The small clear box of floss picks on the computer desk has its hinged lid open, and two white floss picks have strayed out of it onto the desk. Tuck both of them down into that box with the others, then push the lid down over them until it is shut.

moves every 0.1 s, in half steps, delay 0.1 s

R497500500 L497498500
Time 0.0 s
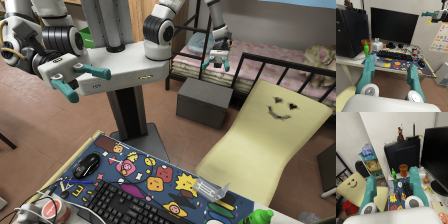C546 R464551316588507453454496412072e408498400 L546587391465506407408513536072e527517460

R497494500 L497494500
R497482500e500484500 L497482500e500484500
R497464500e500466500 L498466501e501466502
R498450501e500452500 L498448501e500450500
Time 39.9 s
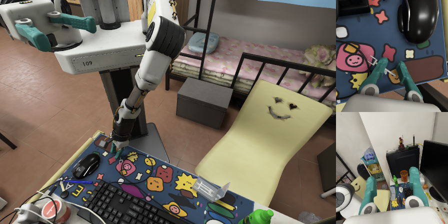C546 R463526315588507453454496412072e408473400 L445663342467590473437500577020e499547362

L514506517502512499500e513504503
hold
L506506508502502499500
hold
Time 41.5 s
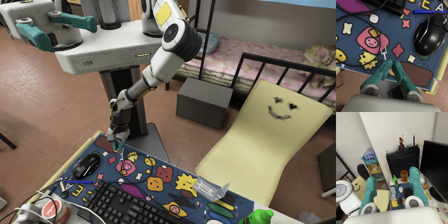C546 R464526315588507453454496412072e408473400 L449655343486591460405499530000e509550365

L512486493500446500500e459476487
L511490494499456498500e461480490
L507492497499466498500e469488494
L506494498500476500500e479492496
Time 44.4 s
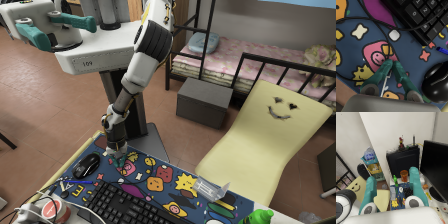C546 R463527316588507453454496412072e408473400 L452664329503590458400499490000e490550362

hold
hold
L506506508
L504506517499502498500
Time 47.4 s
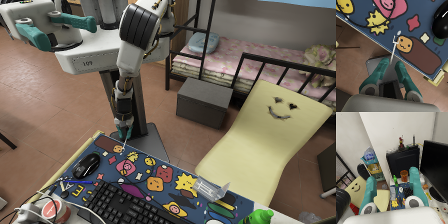C546 R464526315588507453454496412072e408473400 L453660362496592462400499509014e482540362

L500498503
hold
L498506501502500499500
L500522497
L500530497500500497500
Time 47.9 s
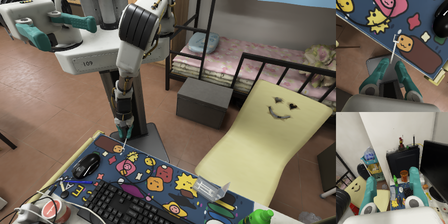C546 R464526315588507453454496412072e408473400 L453660362496593462400499509014e481541362

L502530499
L501520502
hold
hold
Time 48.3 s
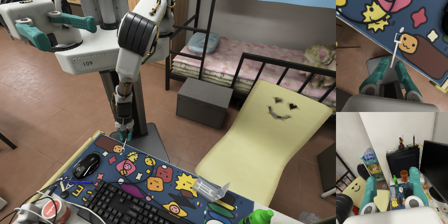C546 R464526315588507453454496412072e408473400 L453665362497593463400501509014e480545363

hold
L501500502500500500486
hold
hold
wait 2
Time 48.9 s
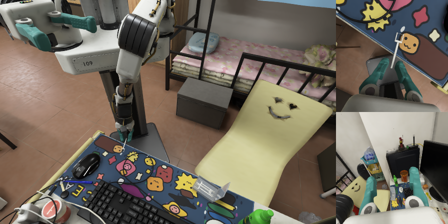C546 R464526315588507453454496412072e408473400 L453666362497593463400501509011e480546363

hold
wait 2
L501478502
L504458499
L523440487500490500500
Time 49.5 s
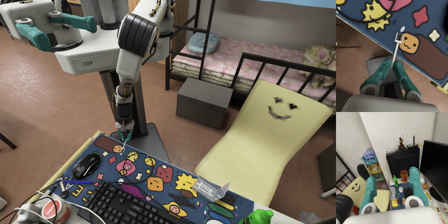C546 R464527315588507453454496412072e408473400 L453665362497593463400501509002e480545362

L545440474500478500500
L573456457501468502500
L591476444503460500500
L602490438503458500500
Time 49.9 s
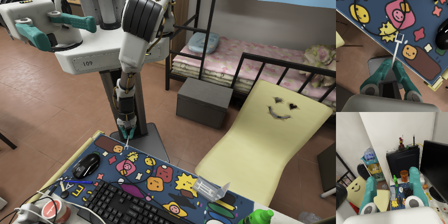C546 R463526315588507453454496412072e408473400 L460655357501593463400500498002e486534362

L602494438502458499500
L603494437500458500500
L602494438500456500500
L605492439500456500500
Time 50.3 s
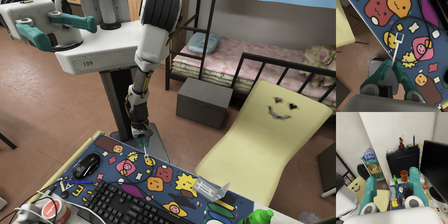C546 R464526315588507453454496412072e408473400 L479654345510593466404500471002e496530363

L603492440500458500500
L600492440500458500500
L600494440500458500500
L597494442500460500500e493506498
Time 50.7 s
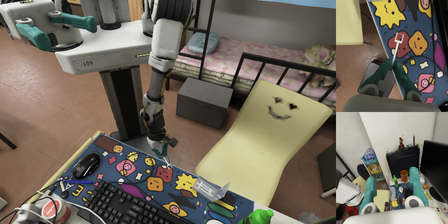C546 R464526315588507453454496412072e408473400 L498653333519594471416500445002e502528364

L593492443500462500500e500514497
L582494449500466500500e521520501
L572496455500470500500
L562502465501476502500
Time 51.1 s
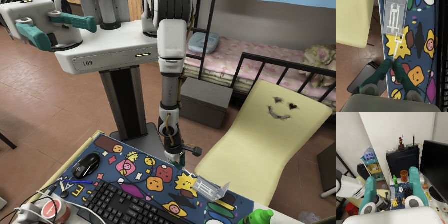C546 R464526315588507453454496412072e408473400 L515652321525594477432500426002e502530363

L549502471501486502500
L540506476500494500500
L532506479
L521504488
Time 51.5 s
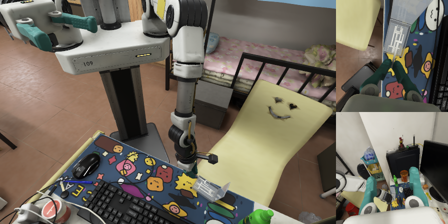C546 R464526316588507453454496412072e408473400 L526653315527594480441500419002e512536365

hold
hold
hold
hold
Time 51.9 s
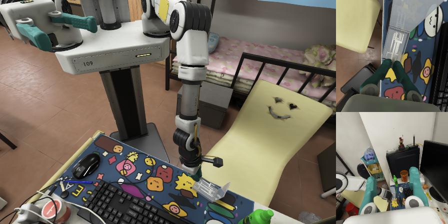C546 R464526316588507453454496412072e408473400 L528653313528594480441500419002e514538365

hold
L506510495503500503500
L514522489505500509500
L514532491507500512500
L509534498506500511500
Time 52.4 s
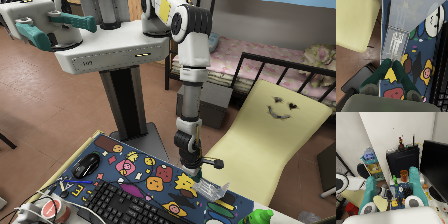C546 R464526316588507453454496412072e408473400 L529655312526595482441501419002e516542366

L501530502
L498524501
hold
L498504501
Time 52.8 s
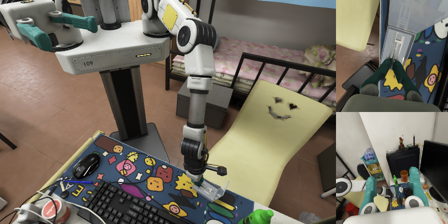C546 R464526316588507453454496412072e408473400 L531661311521597485441500419002e519550368

hold
hold
L498498501501500502510
L498498501501500502504
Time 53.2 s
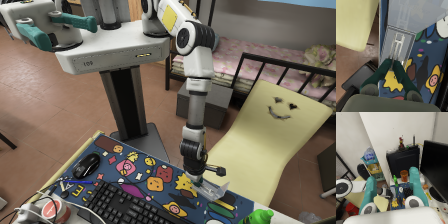C546 R464526316588507453454496412072e408473400 L530662311521596484441500419002e519550368

L500498503500500500500
hold
hold
L498498501
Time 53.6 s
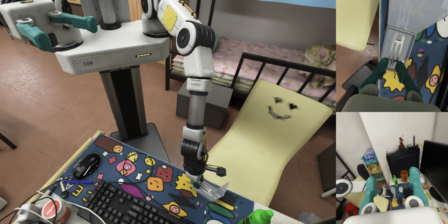C546 R464526316588507453454496412072e408473400 L530662311521597485441500419011e519550368

hold
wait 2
L498478501
L500456500499502498500
L502434496497512497500
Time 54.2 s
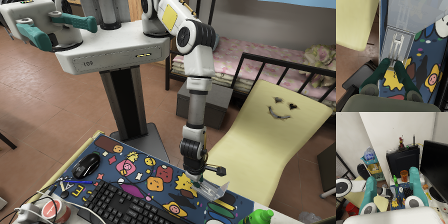C546 R464526315588507453454496412072e408473400 L530660311521597485441500419010e519550368

L506426488495526494500
L513416472492540493500
L522412457491548492500
L531420446490548490500
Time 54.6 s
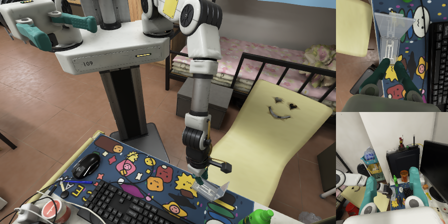C546 R464526316588507453454496412072e408473400 L532646307521595477427499432010e521537368

L536438445490544490500
L538458449491538495500
L540472455492534496500
L539486466492526496500
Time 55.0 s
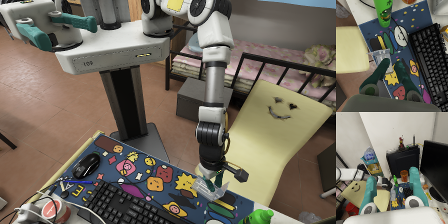C546 R464526315588507453454496412072e408473400 L538635297517592466411500455010e526533372

L532494476493520498500
L518498488
L507498497497506500500
hold
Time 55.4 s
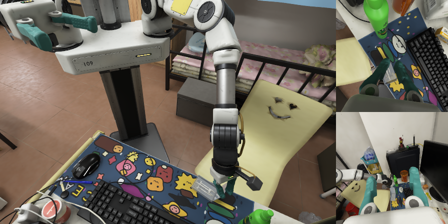C546 R464526316588507453454496412072e408473400 L544634292514591461406499465010e531538375

hold
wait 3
L497498503
hold
hold
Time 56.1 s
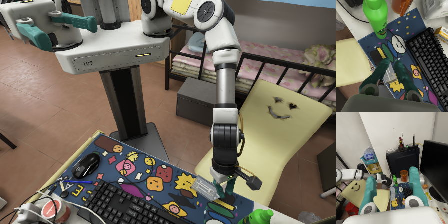C546 R464526316588507453454496412072e408473400 L544634292514591460406500466010e531538375

hold
L498498501500500500536
hold
hold
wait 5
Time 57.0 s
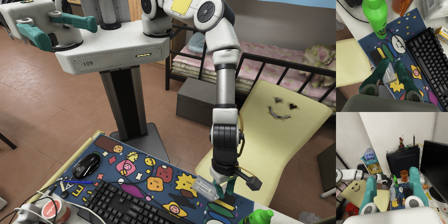C546 R464526316588507453454496412072e408473400 L544634292514591460406500466022e531538375

hold
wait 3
L498512501
L497528503502498499500
L488538507
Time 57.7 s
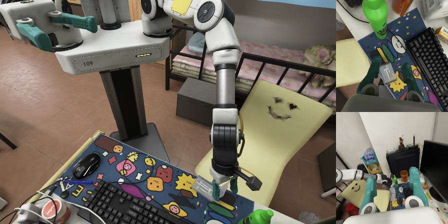C546 R464526316588507453454496412072e408473400 L544635292514591460406500466046e531539375

L479534515
L465520523499500498500
L454510532e481466489
L449508536e473462486
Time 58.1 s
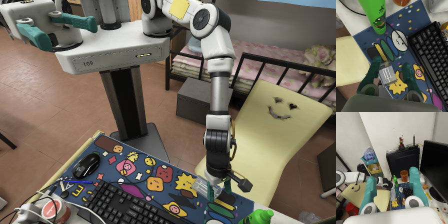C546 R464526315588507453454496412072e408473400 L540641294515591461406500465046e528541373

L449514539e461466480
L452522536
L454528535
L460534530e451504478
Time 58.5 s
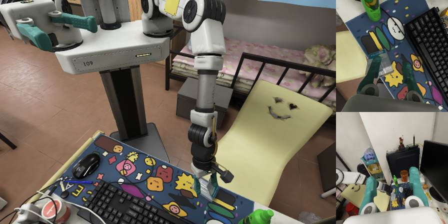C546 R464526316588507453454496412072e408473400 L531644301515591460406501465046e521534369

L466538528e478518489
L472540523e504530499
L480536516e511534501
L486532511498500501500e510530502
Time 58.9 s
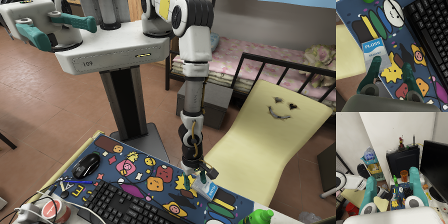C546 R464526315588507453454496412072e408473400 L525651306515591461406501465046e515536366

L492526509e507526502
L495514507e504516502
Le500506500
R500498503
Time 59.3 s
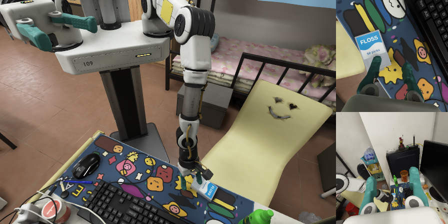C546 R464527315588507453454496412072e408473400 L523657307515591460406500465046e517541367

hold
hold
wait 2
L501498502
hold
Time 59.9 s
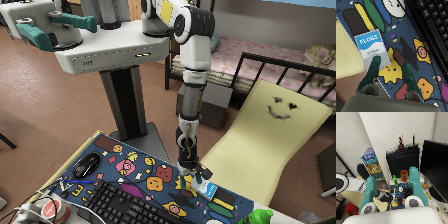C546 R464527316588507453454496412072e408473400 L523657307515591460406500465046e517541367

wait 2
L500502503
L500508503
L500510503
L498510501
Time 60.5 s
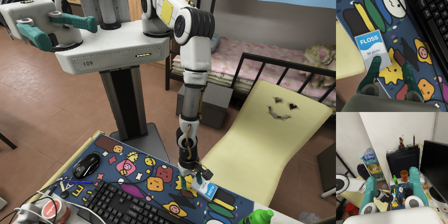C546 R464527316588507453454496412072e408473400 L523657307515591460406500465046e517542367

L498510501
L498512501
hold
hold
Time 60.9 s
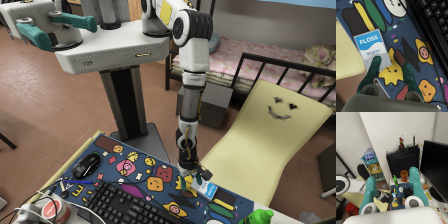C546 R464526316588507453454496412072e408473400 L523658307516590460406501465046e516543366

hold
L500484503500500500526
L498460507
L494434515
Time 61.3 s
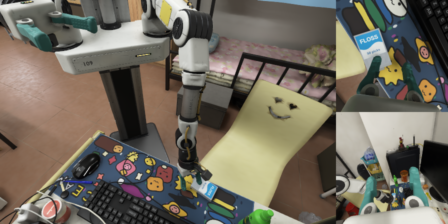C546 R464527315588507453454496412072e408473400 L523657307516590460406502465046e516543366

L487426531
L481430546
L477440554
L477452554
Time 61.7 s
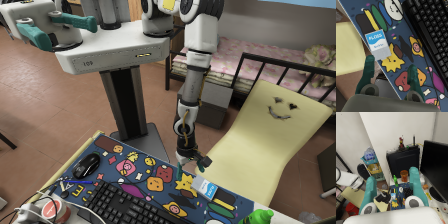C546 R464526316588507453454496412072e408473400 L520644313516590460406501465072e520530369

L480462552e523460525
L483468542e522468524
L486474534e514476517
L492484522e505484509
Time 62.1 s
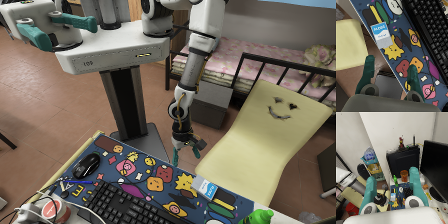C546 R464527315588507453454496412072e408473400 L517637322516590460406501465072e525521374

hold
hold
hold
hold
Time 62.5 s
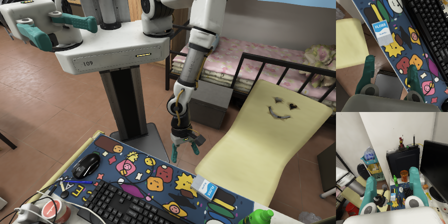C546 R464527316588507453454496412072e408473400 L517636324516590460406501465072e526519375

hold
hold
hold
hold
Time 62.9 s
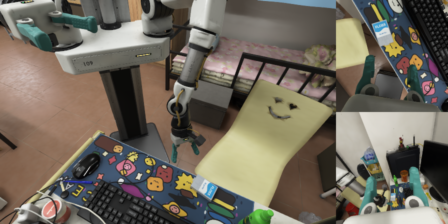C546 R464527316588507453454496412072e408473400 L517636324516590460406501465072e526519375

hold
hold
hold
hold
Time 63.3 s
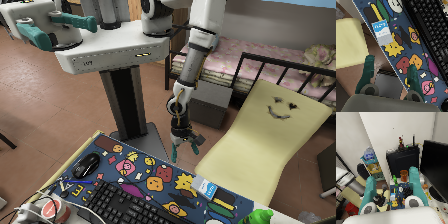C546 R464527316588507453454496412072e408473400 L517636324516590460406501465072e526519375

done
